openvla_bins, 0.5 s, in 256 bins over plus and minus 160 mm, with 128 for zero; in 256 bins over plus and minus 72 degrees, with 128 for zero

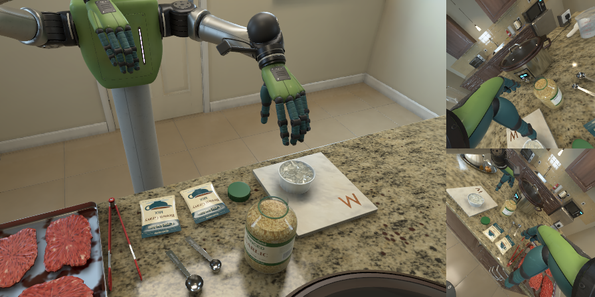R -243 -220 814, 0 80 61, 61 48 -63, 96, tips 15 -12 123, 21 106 124, 4 106 125, -13 107 122, -28 104 102. L 117 -44 741, 4 88 47, -33 -44 84, 96, tips 15 12 123, 21 -106 124, 4 -106 125, -13 -107 122, -28 -104 102. Camera 693, 0 -80 -61

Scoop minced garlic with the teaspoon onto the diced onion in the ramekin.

128 128 128 128 128 128 255 128 128 128 128 128 128 128 128 128 128 128 128 128 128 128 124 189 87 127 128 126 219 128 121 129 128 135 129 128 134 128 128 135 128 128 131 130
